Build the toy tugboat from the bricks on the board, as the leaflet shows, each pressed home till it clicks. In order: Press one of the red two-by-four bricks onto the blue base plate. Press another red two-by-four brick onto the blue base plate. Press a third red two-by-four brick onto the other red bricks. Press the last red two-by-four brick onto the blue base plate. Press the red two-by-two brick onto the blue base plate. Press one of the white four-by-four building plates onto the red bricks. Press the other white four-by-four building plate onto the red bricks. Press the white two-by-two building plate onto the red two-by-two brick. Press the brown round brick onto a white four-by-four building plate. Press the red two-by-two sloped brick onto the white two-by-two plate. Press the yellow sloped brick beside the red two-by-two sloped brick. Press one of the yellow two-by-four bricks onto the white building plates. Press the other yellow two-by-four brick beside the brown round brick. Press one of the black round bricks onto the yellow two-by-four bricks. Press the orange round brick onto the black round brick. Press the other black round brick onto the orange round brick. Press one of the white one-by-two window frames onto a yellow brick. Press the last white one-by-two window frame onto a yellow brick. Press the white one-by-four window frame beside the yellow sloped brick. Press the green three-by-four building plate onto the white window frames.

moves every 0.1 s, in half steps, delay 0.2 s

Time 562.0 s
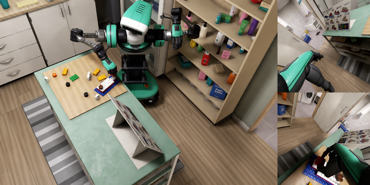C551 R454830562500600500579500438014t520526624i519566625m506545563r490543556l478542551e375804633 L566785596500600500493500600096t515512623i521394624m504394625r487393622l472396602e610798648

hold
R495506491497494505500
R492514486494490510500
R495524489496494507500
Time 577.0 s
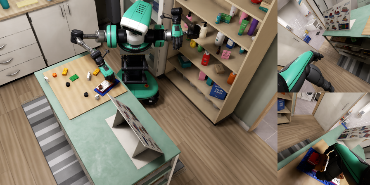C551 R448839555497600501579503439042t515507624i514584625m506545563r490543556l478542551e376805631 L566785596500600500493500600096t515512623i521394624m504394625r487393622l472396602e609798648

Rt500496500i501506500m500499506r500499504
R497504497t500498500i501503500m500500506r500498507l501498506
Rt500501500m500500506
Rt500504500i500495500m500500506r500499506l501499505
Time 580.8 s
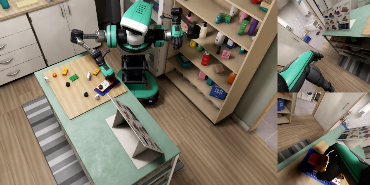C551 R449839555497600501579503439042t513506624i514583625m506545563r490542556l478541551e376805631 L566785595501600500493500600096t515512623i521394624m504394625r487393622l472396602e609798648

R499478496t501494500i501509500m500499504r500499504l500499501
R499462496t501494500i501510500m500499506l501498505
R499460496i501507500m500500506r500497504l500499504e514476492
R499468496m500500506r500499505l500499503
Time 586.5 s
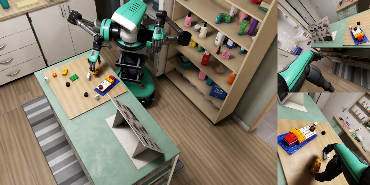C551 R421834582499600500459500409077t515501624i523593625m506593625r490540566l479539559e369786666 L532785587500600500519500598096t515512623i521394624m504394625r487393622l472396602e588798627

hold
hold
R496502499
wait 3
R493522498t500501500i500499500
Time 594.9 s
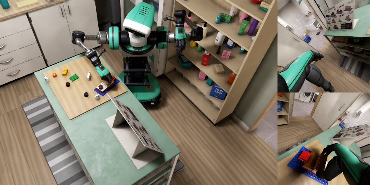C551 R443833548500600501578501438057t515509624i524582625m506582625r490542556l478542551e378806629 L572785589500600500493500600096t515512623i521394624m504394625r487393622l472396602e615798641

R499518496
hold
hold
hold
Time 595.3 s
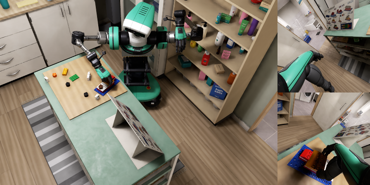C551 R444838549500600501578501438057t515509624i524581625m507582625r490543556l478542551e378808629 L572785589500600500493500600096t515512623i521394624m504394625r487393622l472396602e615798641

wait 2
R497506497
R496506495
R499506496500500500500
hold
R499508498
R498510501
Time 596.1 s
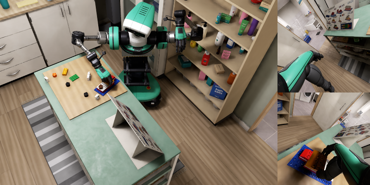C551 R444838549500600501578500438057t515509624i524581625m507582625r490543556l478542551e378808629 L572785589500600500493500600096t515512623i521394624m504394625r487393622l472396602e615798641

R498516499
R496524495
R496532495502500499500
R496536495
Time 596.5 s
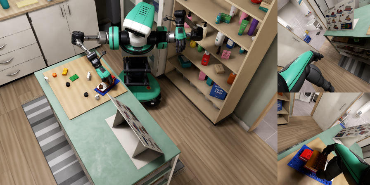C551 R444838549500600500578500438057t515509624i524581625m507582625r490543556l478542551e377808630 L572785589500600500493500600096t515512623i521394624m504394625r487393622l472396602e615798641

hold
R496530495
hold
R495530495
hold
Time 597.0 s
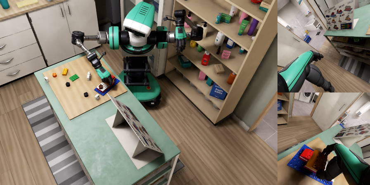C551 R444839549501600499578499438057t515508624i524581625m507581625r490543556l478542551e377809630 L572785589500600500493500600096t515512623i521394624m504394625r487393622l472396602e615798641

hold
R495516495t501519499i499491500m499492499
R496504495t500501500i500500501m500499500
R496502495t500499500i500501500m500501500e505492495
Rt500499500i500501500m501502500
R497500497t500499500i500502499m500502500
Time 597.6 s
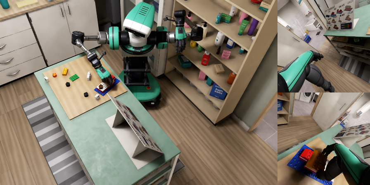C551 R444839549500600501578500438060t515507624i524582626m507582625r490543556l478542551e377808629 L572785589500600500493500600096t515512623i521394624m504394625r487393622l472396602e615798641

R497492497t500498500i500502500m500502500
R489472499t500494500i500509500m500508500r500499504l500499503
R484458500t500494500i500510500m500509500r500499503
R486470502r500498507l501498506
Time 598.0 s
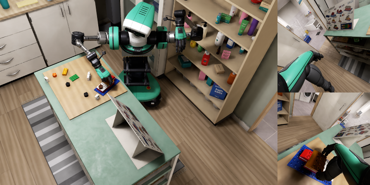C551 R443837549500600501578500438065t515505624i524584625m507585625r490543556l478542551e377809629 L572785589500600500493500600096t515512623i521394624m504394625r487393622l472396602e615798641

R494490500t500499500i500503500m499503500r500499504
Rl500500503
Rr500500502l500500502
Rr500500502l500500502
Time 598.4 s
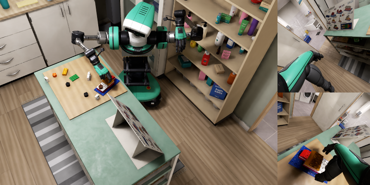C551 R441831550501600501578500438079t515500624i524594625m507593625r490541562l479539557e377807630 L572785589500600500493500600096t515512623i521394624m504394625r487393622l472396602e615798641

Rr500500502
Rr500500502
Rl501500501e508468508
Rr500499501e512450515
Re515444519
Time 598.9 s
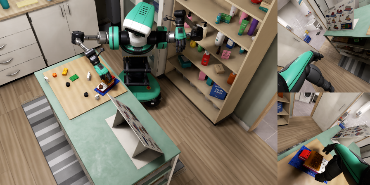C551 R441831550500600501578500438078t515500624i524594625m506593625r490541565l478539559e378807630 L572785589500600500493500600096t515512623i521394624m504394625r487393622l472396602e615798641

Re518442520
Re520440521
Re527434522
Re532432525
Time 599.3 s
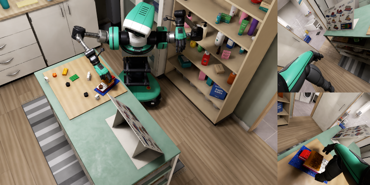C551 R442831550500600501578500438078t515500624i524594625m506593625r490540566l479539560e380799633 L572785589500600500493500600096t515512623i521394624m504394625r487393622l472396602e615798641

R496504495500502500500e538430525
Re544428525
R499502496e550428524
Re554430524
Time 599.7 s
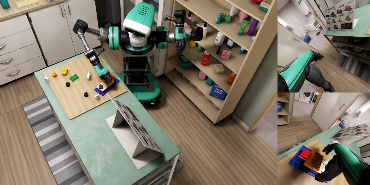C551 R441831550501600501578500437078t515500624i524594625m506593625r490540566l479539560e385788636 L572785589500600500493500600096t515512623i521394624m504394625r487393622l472396602e615798641

Re554438523
hold
hold
hold
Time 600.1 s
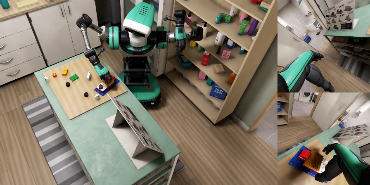C551 R441831550500600501578500437078t515500624i524594625m506593625r490540566l479539560e393776639 L572785589500600500493500600096t515512623i521394624m504394625r487393622l472396602e615798641

hold
R499502496
R480500503500506500500
R440494516500520500500e482500557
R407492530500532500500e457524578
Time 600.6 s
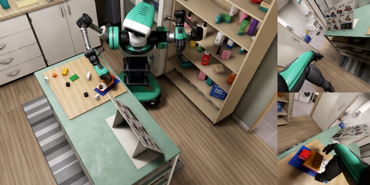C551 R441831550500600501578500437078t515500624i524594625m506593625r490540566l479539560e394776639 L572785589500600500493500600096t515512623i521394624m504394625r487393622l472396602e615798641

R390498536500536500500e447546585
R384504538500536500500e451556584
R384508538502536501500
R384508538502536501500
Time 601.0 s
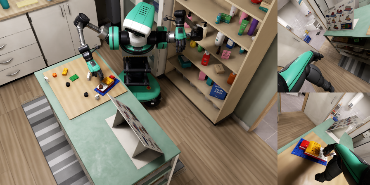C551 R425830556501600500564500423078t515500624i524594625m506593625r490540566l479539560e384784651 L571785589500600500493500600096t515512623i521394624m504394625r487393622l472396602e615798641

R383508541501536502500e516488587
R383508541501536502500e525480582
R380508539502536501500e528480573
R380508539502536501500e520498567
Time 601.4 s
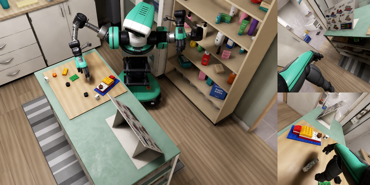C551 R401831565501600500541499409078t515500624i524594625m506593625r490540566l479539560e379791667 L572785589500600500493500600096t515512623i521394624m504394625r487393622l472396602e615798641

R382508539501536502500
R384508538501536502500
R390510538501534502500e521494548
R413518530501526502500e514506542
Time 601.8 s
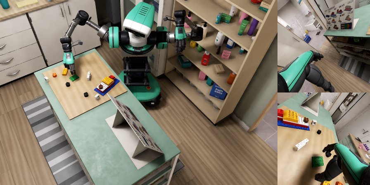C551 R376833574501600500516500401078t515500624i524594625m506593625r490540566l479539560e381793677 L572785589500600500493500600096t515512623i521394624m504394625r487393622l472396602e615798641

R446532515501516502500e511504534
R474532503
R489518499
hold
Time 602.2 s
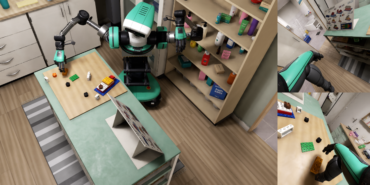C551 R358837581500600500496500400078t515500624i524594625m506593625r490540566l479539560e381796682 L571785589500600500493500600096t515512623i521394624m504394625r487393622l472396602e615798641

hold
hold
hold
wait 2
R495502497
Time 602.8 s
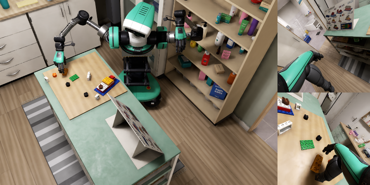C551 R357839581500600500496500400078t515500624i524594625m506593625r490540566l479539560e381796682 L572785589500600500493500600096t515512623i521394624m504394625r487393622l472396602e615798641

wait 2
R498520492501498498500t500502500i500498500m500498500
R500536492t500505500i500497500m500497500
R498540492t500502500i500498500m500499500
R498534494
R499522496
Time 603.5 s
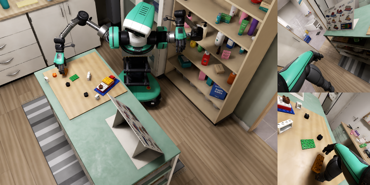C551 R358842581500600501497501400075t515502624i524592625m506591625r490540566l479539560e380797681 L572785589500600500493500600096t515512623i521394624m504394625r487393622l472396602e615798641

R497508497
hold
hold
Rt500503500i500497500m500497500
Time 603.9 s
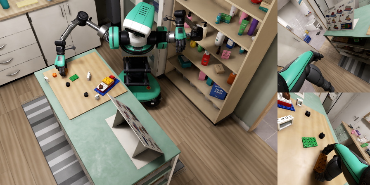C551 R358847581500600501497501400074t515502624i524591625m506592625r490540566l479539560e380798681 L572785589500600500493500600096t515512623i521394624m504394625r487393622l472396602e615798641

Rt500505500i500495500m500495500
Rt500505500i500495500m500495500
Rt500505500i500495500m500495500
Rt500505500i500495500m500495500
Ri500495500m500495500
Rt500501500i500499500m501500500
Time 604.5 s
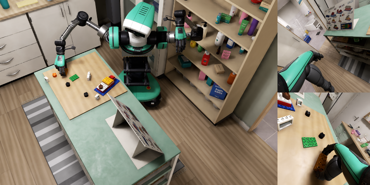C551 R358847581500600501497501400065t515507624i524586625m506587625r490540566l479539560e380798681 L572785589500600500493500600096t515512623i521394624m504394625r487393622l472396602e615798641

Rt501513499i499495500m500495499r500500499l500500499
Rt502526497i499489499m500489498r500500497l500500497
Rt502535493i498483498m499484496
Rt502533494r500500497
Rt502534493i499481498m499482497r500500497l501500498
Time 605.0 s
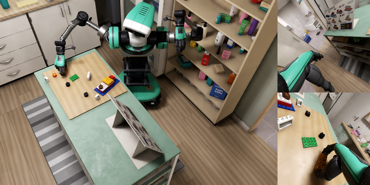C551 R358847581500600501497501400059t515510624i524584625m506584625r490540565l479539558e380798681 L572785589500600500493500600096t515512623i521394624m504394625r487393622l472396602e615798641

Rl501501498
Rr500500497l501501498
Rm500483496r500500497l500500498
hold
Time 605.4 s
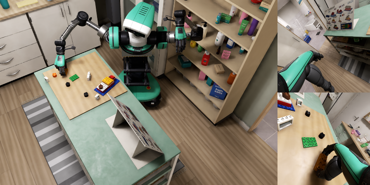C551 R358847581500600501497501400058t515510624i524583625m506583625r490540561l479539556e380798681 L572785589500600500493500600096t515512623i521394624m504394625r487393622l472396602e615798641

Rr500501498l500500498
R497498497
R497472497
R501444496500498500500t502535492r499501499l500501499
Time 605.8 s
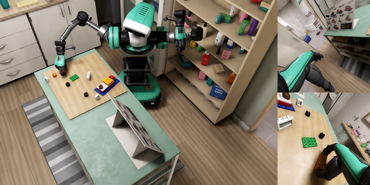C551 R358847581500600501497501400058t515510624i524583625m506583625r491540558l479540553e380798681 L572785589500600500493500600096t515512623i521394624m504394625r487393622l472396602e615798641

R520430488500492500500
R542434478500486500500e515476508
R570458462500476500500r500501499l500501499e510480497
R594482451499466498500e501490487
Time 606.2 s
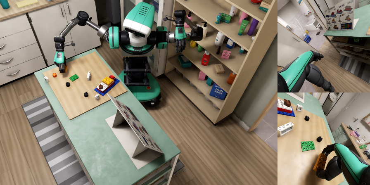C551 R360836580500600501499501400057t515510624i524583625m506583625r490541557l479541552e380797680 L572785589501600500493500600096t515512623i521394624m504394625r487393622l472396602e615798641

R606494446499462498500
R607494446500462500500
R609496445500462500500
R609496445499462498500e494500448
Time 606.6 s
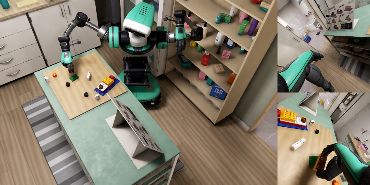C551 R379830571500600500522500402057t515510624i524583625m506583625r490542556l478542551e378796673 L572785589501600500493500600096t515512623i521394624m504394625r487393622l472396602e615798641

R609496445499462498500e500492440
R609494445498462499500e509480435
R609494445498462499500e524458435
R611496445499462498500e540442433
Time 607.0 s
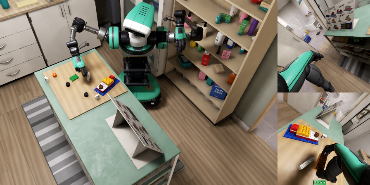C551 R403828560499600501548501412057t515510624i524583625m506583625r490542556l478542551e375799658 L572785589501600500493500600096t515512623i521394624m504394625r487393622l472396602e615798641

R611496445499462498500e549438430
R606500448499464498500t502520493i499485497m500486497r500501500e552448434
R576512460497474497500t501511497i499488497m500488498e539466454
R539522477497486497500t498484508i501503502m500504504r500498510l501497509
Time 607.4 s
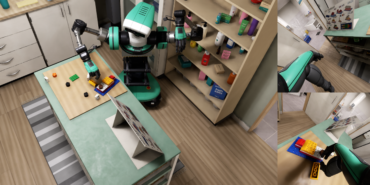C551 R427826549499600501571502430010t517542618i523566624m506567622r490542556l478542551e382790641 L572785589501600500493500600096t515512623i521394624m504394625r487393622l472396602e615798641

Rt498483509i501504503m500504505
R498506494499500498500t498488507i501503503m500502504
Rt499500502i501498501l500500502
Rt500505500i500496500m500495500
